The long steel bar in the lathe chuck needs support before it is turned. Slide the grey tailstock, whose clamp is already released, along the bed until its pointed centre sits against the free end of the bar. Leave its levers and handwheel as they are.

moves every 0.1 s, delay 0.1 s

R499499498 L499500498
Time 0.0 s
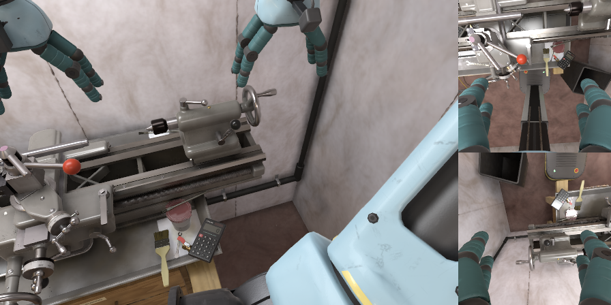C549 R516567359500600500402500480112t519434631i519566631m481566631r481434631e548515289 L430566343500600500598500520112t519566631i519434631m481434631r481566631e374525292

R500499498
R505498498
R513497497501501500500
R523497495502502501500
R534498492503502501500e517506483
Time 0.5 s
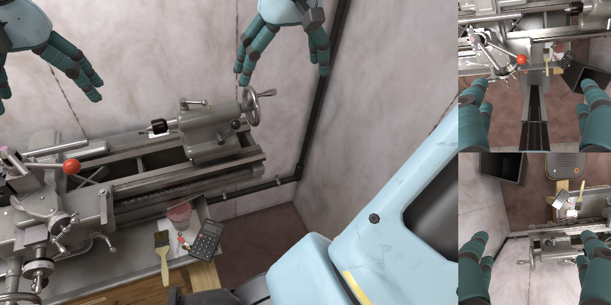C549 R517566359500600500402500480112t519434631i519566631m481566631r481434631e549515289 L430566343500600500598500520112t519566631i519434631m481434631r481566631e374525292

R543499488503502502500e522509478
R549503485503502503500e526514474
R551508481502501504500e530521473 L499499498
R550516479501499505500e532528473
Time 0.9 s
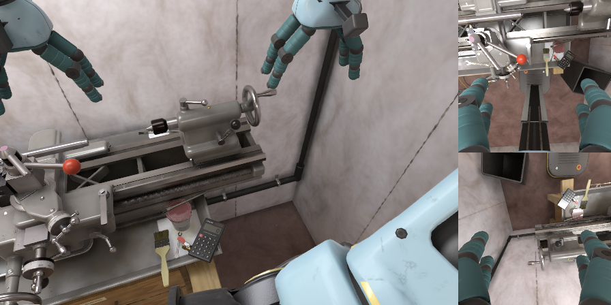C549 R530566356497600504402498482112t519434631i519566631m481566631r481434631e556518281 L430566343500600500598500520112t519566631i519434631m481434631r481566631e374525292

R545524478501496507500e533535474
R536533478500492508500e532543478
R522541480500488510500e529550484
R506546484500483510500e525556492
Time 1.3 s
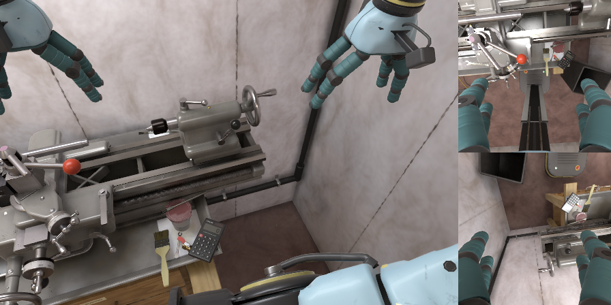C549 R544571350490599506402492481112t519434631i519566631m481566631r481434631e567529272 L430566343500600500598500520112t519566631i519434631m481434631r481566631e374524292

R488548489500477510500e519557503
R470546494501471508500e513558515
R453541499503466506500e506555527
R440533503505462504500e500549535
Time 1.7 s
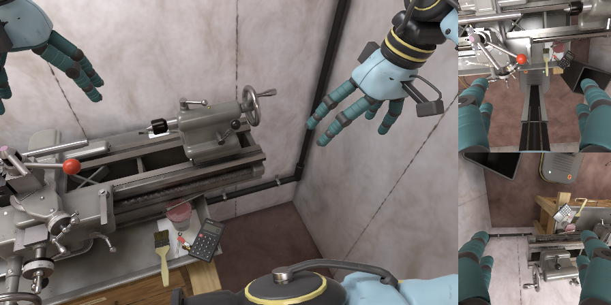C549 R546586346478597503409481462112t519434631i519566631m481566631r481434631e574546270 L430566343500600500598500520112t519566631i519434631m481434631r481566631e374525292

R432524505508458501500e491541543
R429514505510456498500e485530547 Le502501501
R429506504512456494500e481518550
R432498503513456490500e476503549 Le501499500
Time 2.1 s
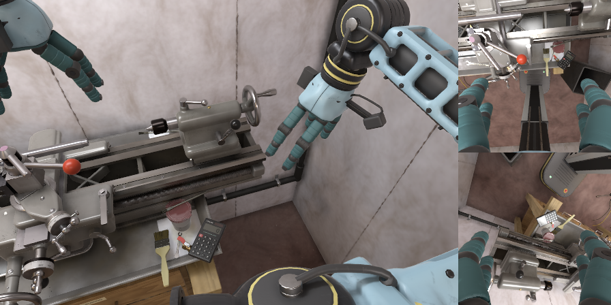C549 R525598348474597498439482423112t519434631i519566631m481566631r481434631e573561282 L430566343500600500598500520112t519566631i519434631m481434631r481566631e374525292

R438492501514458487500e474491547 Le502500500
R447488500515461485500e473484541
R457486499516464483500e474477534
R466485499515468482500e475472528
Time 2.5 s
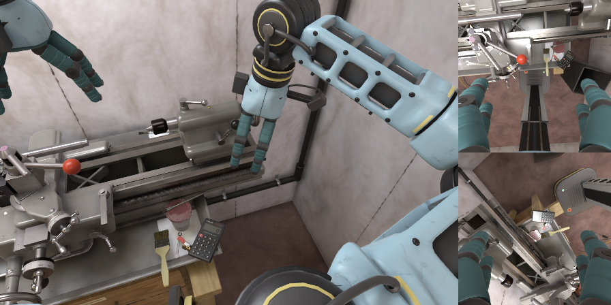C549 R504597350487599502480500402112t519434631i519566631m481566631r481434631e566560298 L429566343500600500598500520112t519566631i519434631m481434631r481566631e374524292

R474485499514473482500e477471522
R480486500513478483500e479472517
R486488500511482485500e483476512
R491489500509486488500e486479508
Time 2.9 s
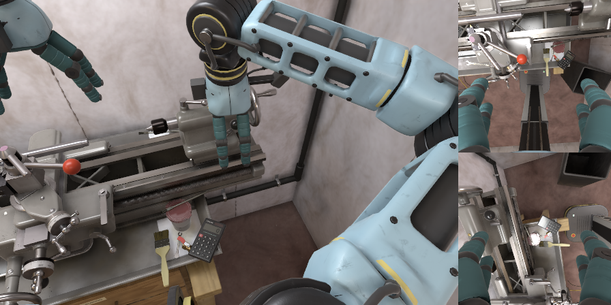C549 R495592351505599516515515402112t519434631i519566631m481566631r481434631e559552306 L430566343500600500598500520112t519566631i519434631m481434631r481566631e374524292

R494492500506490491500e490484505
R496495499
hold
R499498498501499499500
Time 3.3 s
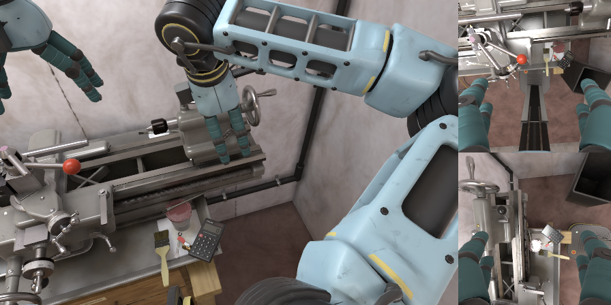C549 R493590352514596525529520407112t519434631i519566631m481566631r481434631e555546308 L430566343500600500598500520112t519566631i519434631m481434631r481566631e374524292

hold
hold
hold
hold
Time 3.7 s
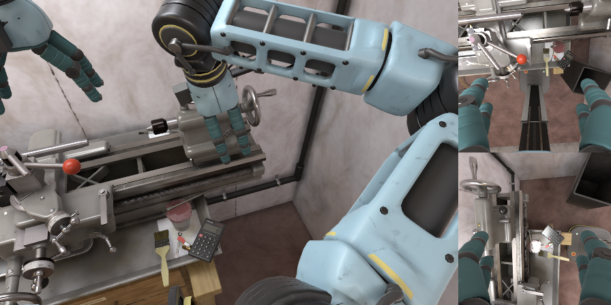C549 R493589352515596526530520407112t519434631i519566631m481566631r481434631e555546308 L430566343500600500598500520112t519566631i519434631m481434631r481566631e374524292

hold
R498499498
R498499497
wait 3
R498498510498500500500t500503500i500497500m500497500r500503500
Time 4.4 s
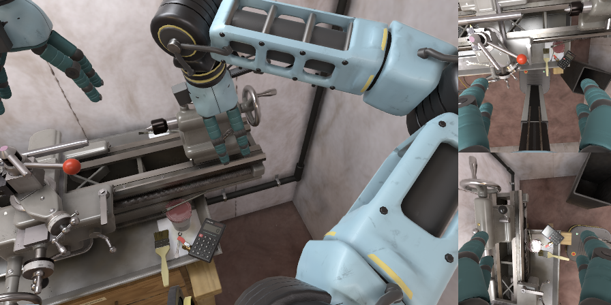C549 R493589351515596526530520407112t519434631i519566631m481566631r481434631e555546308 L430566343500600500598500520112t519566631i519434631m481434631r481566631e374524292

R496498523495500499500t500512500i500488500m500488500r500512500
R494498539494500499500t500512500
R492499550493500499500t500511500i500489500m500489500r500511500
R491500557493500499500t500511499i500490499m500490499r500510499
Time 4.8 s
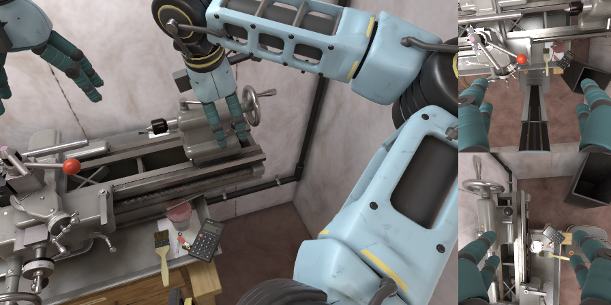C549 R492589359515597520530515406094t519446631i519555632m481555632r481445632e552545311 L430566343500600500598500520112t519566631i519434631m481434631r481566631e374524292

R491502559493500499500t500511500i500489500m500489500r500511500
R491504560494500499500t500502500i500497500m500497500r500503500
R492508559495500499500t500511500i500483500m500483500r500517500
R494514558495500499500t500503500i500496500m500496500r500504500
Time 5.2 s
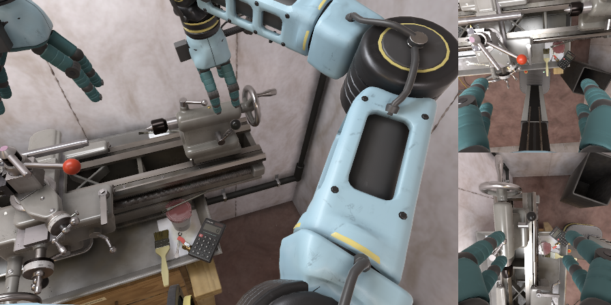C549 R490590379516598511530506405075t519455631i519546631m481546631r481454631e539545319 L430566343500600500598500520112t519566631i519434631m481434631r481566631e374524292

R496521555495500499500t500513499i500482499m500482499r500518499
R499532547t500498500i500503500m500503500r500497500
R502542538t500496500
R505551527i500508500m500508500r500492500
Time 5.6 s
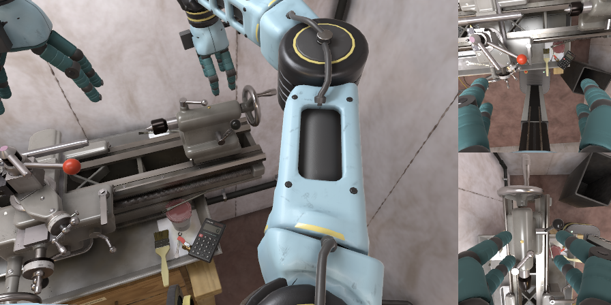C549 R490596395516599505530500405054t519464631i519534631m481534631r481466631e522548327 L429566343500600500598500520112t519566631i519434631m481434631r481566631e374524292

R507555517
R508554510
R508551506
R507543503
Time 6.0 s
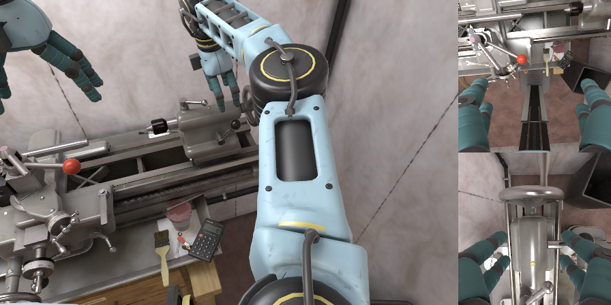C549 R492615403516599505530500405068t519458631i519542631m481542631r481458631e515557329 L429566343500600500598500520112t519566631i519434631m481434631r481566631e374524292

R505535501t500506500i500495500m500495500r500505500
R504523499t500512500i500489500m500489500r500511500
R502514498t500512500i500489500m500489500r500511500
R501507498t500512500i500488500m500488500r500512500
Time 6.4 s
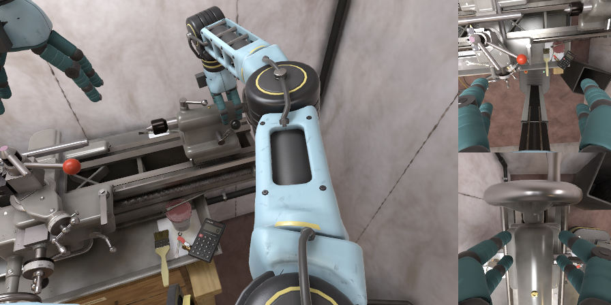C549 R494626404516599505530500405054t519466631i519536632m481536632r481464632e514563329 L429566343500600500598500520112t519566631i519434631m481434631r481566631e374524292

Rt500501499i500499499m500499499r500501499
Rt500509498i500487497m500486497r500514497
Rt500519494i500472491m500472491r500528491
Rt500525492i500464486m500463486r500537486
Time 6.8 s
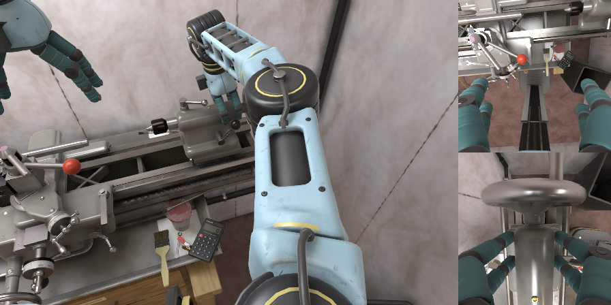C549 R494627404517598506530501405045t519470630i519531631m481531631r481469631e514563329 L429566343500600500598500520112t519566631i519434631m481434631r481566631e374524292

hold
R500500497r500535486
R498500496
R494500494
R485500491
R476500488
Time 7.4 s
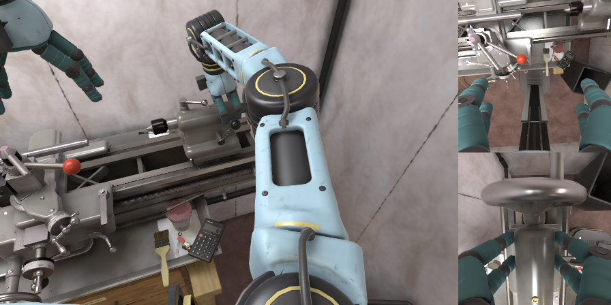C549 R494627404517598506530501405044t519470630i519530631m481530631r481470631e514563329 L430566343500600500598500520112t519566631i519434631m481434631r481566631e374524292

R465500484
R454500480
R446500477499499501500
R443500476
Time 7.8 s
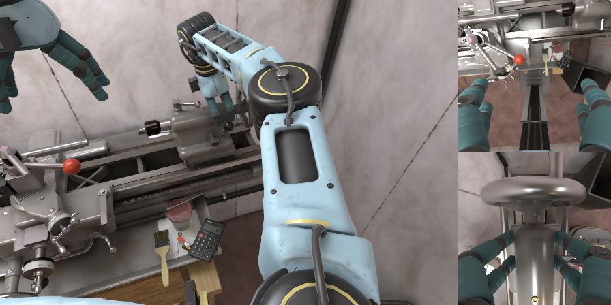C549 R488627402517598506530501405044t519470630i519530631m481530631r481470631e512563330 L432566344499600500598501520112t519566631i519434631m481434631r481566631e374524292

R444500476
R447500478
R452500479
R458500481
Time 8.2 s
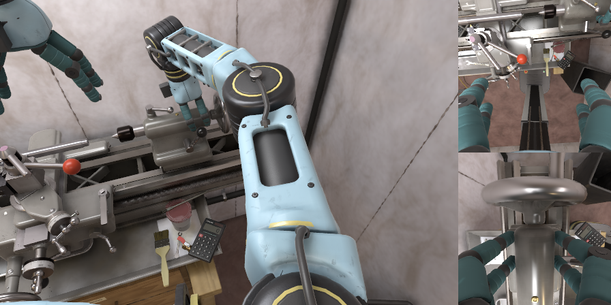C549 R473627397517598506530500405044t519470630i519530631m481530631r481470631e505563330 L430566343500600500598500520112t519566631i519434631m481434631r481566631e373524291

R462500483
R467500485
R472500486
R478500489
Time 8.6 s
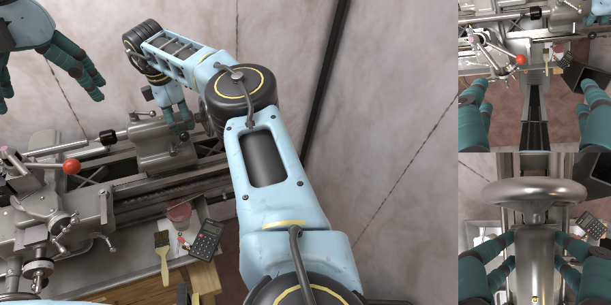C549 R465627394517598506530500405044t519470630i519530631m481530631r481470631e500563329 L430566344499600500598501520112t519566631i519434631m481434631r481566631e374524291

R484500491
hold
R491500493
hold
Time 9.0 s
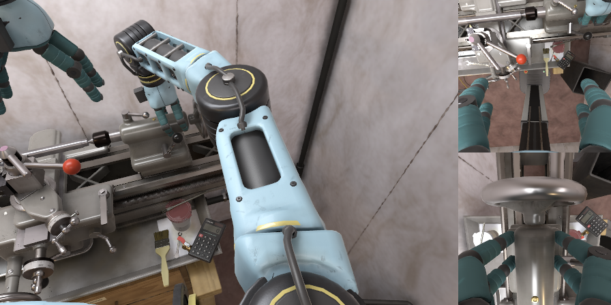C549 R461627393517598506530500405044t519470630i519530631m481530631r481470631e497563329 L430566343500600500598500520112t519566631i519434631m481434631r481566631e374524291

hold
hold
R489500493
R487500492
hold
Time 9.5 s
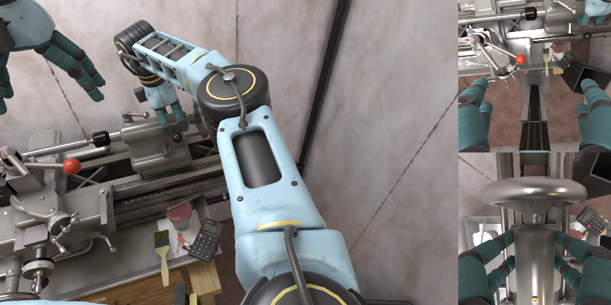C549 R461627393517598506530500405044t519470630i519530631m481530631r481470631e497563329 L430566344500600500598500520112t519566631i519434631m481434631r481566631e374524291

R488500492
hold
hold
R492500493t500512497i500481495m500481495r500519495
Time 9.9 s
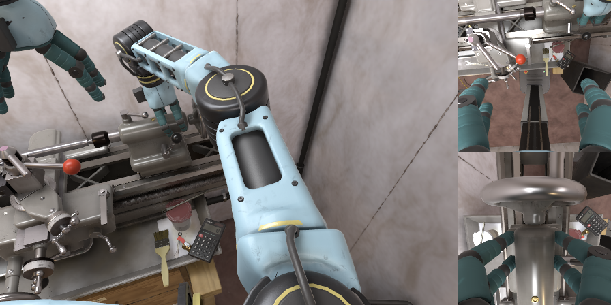C549 R461627393517598506530500405044t519470630i519530631m481530631r481470631e497563329 L431566344500600500598501520112t519566631i519434631m481434631r481566631e374524291

R494500494t499500500i500501500m500501500r500501500
R496500495t500498500i500502500m500502500r500498500 L496499497
R497499496t500496500i500504500m500504500r500496500
R500496497t500491500i500509500m500510500r500491500
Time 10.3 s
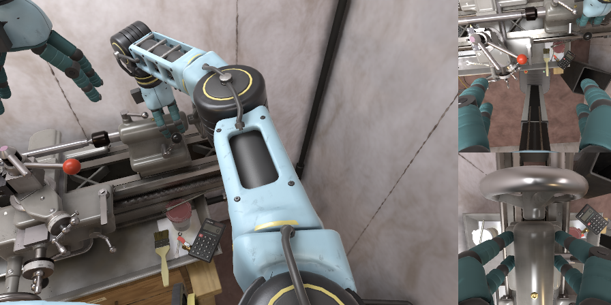C549 R459627392517598506531500405049t519467630i519533631m481532631r481467631e497564329 L429566343500600500598500521112t519566631i519434631m481434631r481566631e373524291

R503491498t500491501i500510500r500491500 L503500499
R503483498t500494501i500507500m500506500r500494500
R501474498i500503500
R496463496
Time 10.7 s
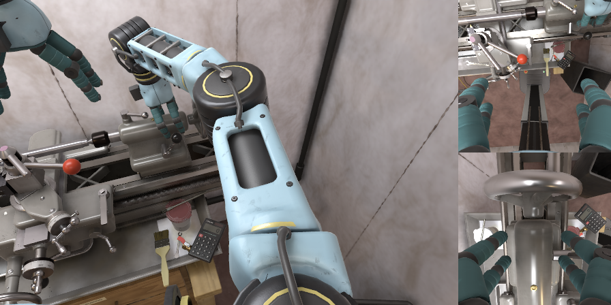C549 R459625392516599505531500405066t519459631i519541631m481540631r481459631e498563329 L429566343500600500598500520112t519566631i519434631m481434631r481566631e374524292

R492454494t500495500i500506500m500506500r500494500
R491449489t500491500i500509500m500510500r500490500
R493447484
R497450479r500495500e510472497 L500499498
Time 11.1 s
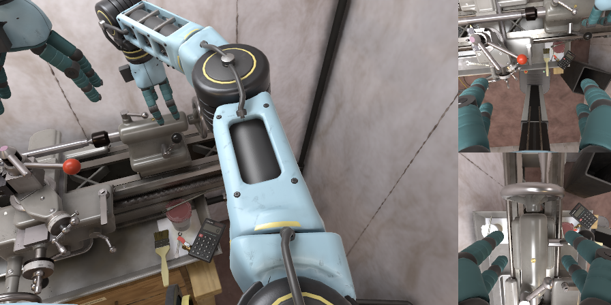C549 R457610391516599506531500405079t519452631i519547631m481547631r481453631e498556329 L429566343500600500598500520112t519566631i519434631m481434631r481566631e374524292

R501455476
R502464479
R501474485
R500485491
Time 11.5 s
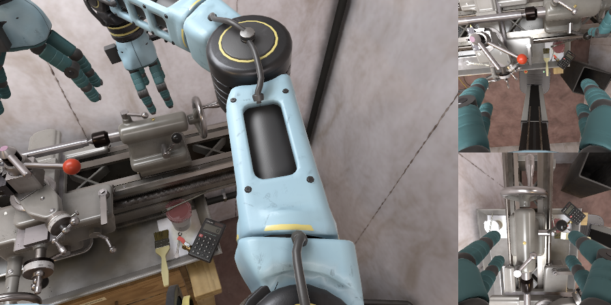C549 R456596385516599506531501405084t519450631i519550631m481550631r481450631e502548328 L429566343500600500598500520112t519566631i519434631m481434631r481566631e374524292

hold
R500497497
hold
hold
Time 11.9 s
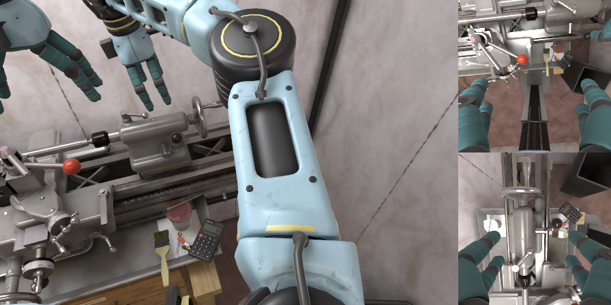C549 R456593383516599505531500405084t519450631i519550631m481550631r481450631e503546328 L429566343500600500598500520112t519566631i519434631m481434631r481566631e374524292

hold
hold
hold
R501500498
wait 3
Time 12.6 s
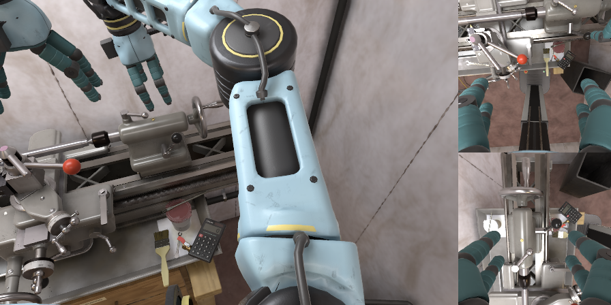C549 R456593383516599505531500405084t519450631i519550631m481550631r481450631e503546328 L429566343500600500598500520112t519566631i519434631m481434631r481566631e374524292

hold
hold
hold
hold
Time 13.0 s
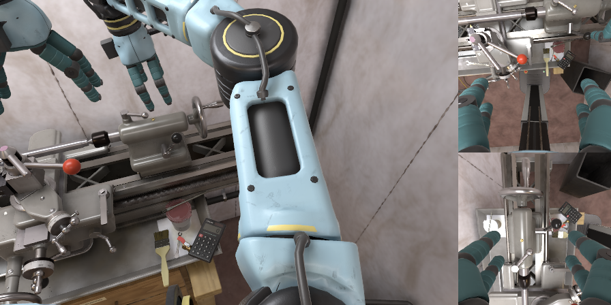C549 R457593383516599505531500405084t519450631i519550631m481550631r481450631e504546328 L429566343500600500598500520112t519566631i519434631m481434631r481566631e374524292

hold
hold
hold
hold
